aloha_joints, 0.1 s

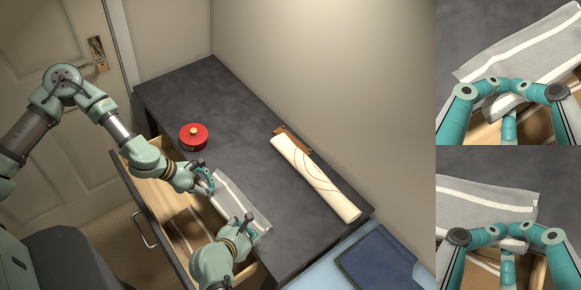R joints 104 38 -113 114 -149 59 5, 607 -115 866, 67 26 -69, -7 -91 -41, 3, tips 0 -10 145, 8 3 144, -8 4 144. L joints 111 30 -124 114 -149 47 10, 595 58 868, 63 -36 -69, -13 -92 36, 2, tips 0 9 144, 7 0 143, -10 -4 144. Torso joints 231. Base. Camera 336 -356 1732, 34 50 -80, 84 -55 2
[1.936, 0.520, -2.161, 1.985, -2.593, 0.824, 0.183, 0.01, 0.000, 0.009, 0.144, 0.007, 0.000, 0.143, -0.010, -0.004, 0.144, 1.807, 0.668, -1.978, 1.992, -2.606, 1.030, 0.080, 0.02, 0.000, -0.010, 0.145, 0.008, 0.003, 0.144, -0.008, 0.004, 0.144, 0.231, 0.000, 0.000, 0.000]

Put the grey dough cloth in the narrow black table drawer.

[1.936, 0.521, -2.161, 1.985, -2.593, 0.824, 0.182, 0.03, 0.000, -0.004, 0.136, -0.011, 0.006, 0.131, 0.011, 0.006, 0.131, 1.807, 0.672, -1.978, 1.996, -2.608, 1.031, 0.081, 0.03, 0.000, 0.004, 0.136, -0.011, -0.007, 0.131, 0.012, -0.006, 0.130, 0.231, 0.000, 0.000, 0.000]
